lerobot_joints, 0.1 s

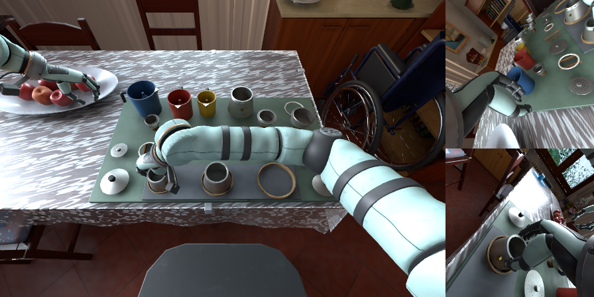R joints 72 10 -70 95 71 -72 36, 367 183 832, 3 -1 -100, 19 98 0, 48, tips 13 10 104, 18 70 105, 4 70 105. L joints 52 69 -28 70 130 -90 -29, 566 395 920, 0 0 -100, -50 86 0, 22, tips 12 -22 104, 18 -56 105, 3 -57 105. Torso joints 212. Head 0 49. Camera 154 3 1319, 52 0 -85, 0 -100 0
{"right_j1.pos": 72.1, "right_j2.pos": 10.5, "right_j3.pos": -69.8, "right_j4.pos": 94.7, "right_j5.pos": 70.5, "right_j6.pos": -71.6, "right_j7.pos": 35.9, "right_grip.pos": 59, "right_thumb_x.pos": 13.1, "right_thumb_y.pos": 9.8, "right_thumb_z.pos": 104.5, "right_index_x.pos": 17.9, "right_index_y.pos": 70.1, "right_index_z.pos": 105.3, "right_middle_x.pos": 3.6, "right_middle_y.pos": 69.8, "right_middle_z.pos": 105.2, "left_j1.pos": 51.7, "left_j2.pos": 68.7, "left_j3.pos": -28.3, "left_j4.pos": 70.4, "left_j5.pos": 130.5, "left_j6.pos": -89.9, "left_j7.pos": -29.2, "left_grip.pos": 27, "left_thumb_x.pos": 12.4, "left_thumb_y.pos": -22.0, "left_thumb_z.pos": 104.4, "left_index_x.pos": 17.6, "left_index_y.pos": -56.4, "left_index_z.pos": 105.4, "left_middle_x.pos": 3.3, "left_middle_y.pos": -56.9, "left_middle_z.pos": 105.3, "t1.pos": 212.4, "pan.pos": 0.1, "tilt.pos": 49.1}

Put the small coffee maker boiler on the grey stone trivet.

{"right_j1.pos": 72.0, "right_j2.pos": 10.5, "right_j3.pos": -69.8, "right_j4.pos": 94.7, "right_j5.pos": 70.5, "right_j6.pos": -71.6, "right_j7.pos": 35.9, "right_grip.pos": 64, "right_thumb_x.pos": 13.0, "right_thumb_y.pos": 7.3, "right_thumb_z.pos": 104.6, "right_index_x.pos": 18.0, "right_index_y.pos": 73.0, "right_index_z.pos": 105.3, "right_middle_x.pos": 3.4, "right_middle_y.pos": 72.4, "right_middle_z.pos": 105.3, "left_j1.pos": 51.7, "left_j2.pos": 68.7, "left_j3.pos": -28.3, "left_j4.pos": 70.4, "left_j5.pos": 130.5, "left_j6.pos": -89.9, "left_j7.pos": -29.2, "left_grip.pos": 27, "left_thumb_x.pos": 13.0, "left_thumb_y.pos": -22.0, "left_thumb_z.pos": 103.8, "left_index_x.pos": 17.6, "left_index_y.pos": -56.1, "left_index_z.pos": 104.9, "left_middle_x.pos": 3.3, "left_middle_y.pos": -56.5, "left_middle_z.pos": 106.0, "t1.pos": 212.4, "pan.pos": 0.1, "tilt.pos": 49.1}
